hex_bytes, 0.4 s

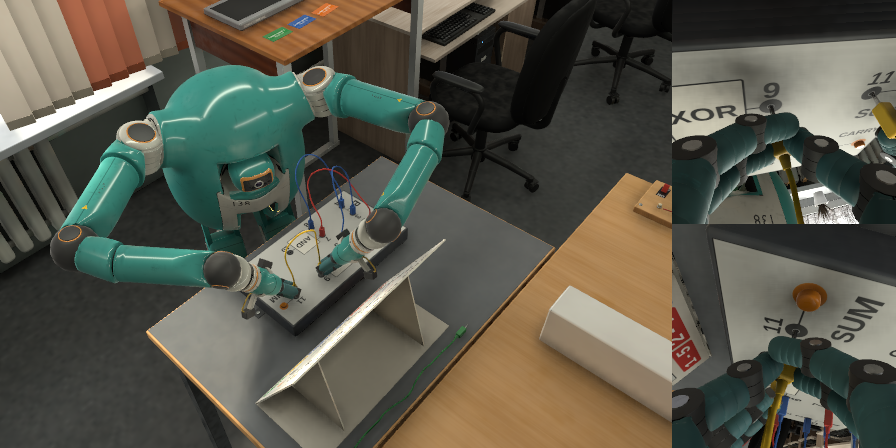R -155 1032 813, 47 79 39, -82 23 52, 0, tips 0 -9 145, 12 -1 143, -12 12 146. L -81 1031 878, -58 79 22, -62 -25 -74, 0, tips 0 8 145, 12 1 143, -12 -12 147. Base. Camera 1109, -4 71 70, 100 5 0

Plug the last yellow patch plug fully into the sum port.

82180F82C800800800FFF80081A7F08008008008008008008217F282B800800800FFC8007CF7E68008257F080081C7E6800800800
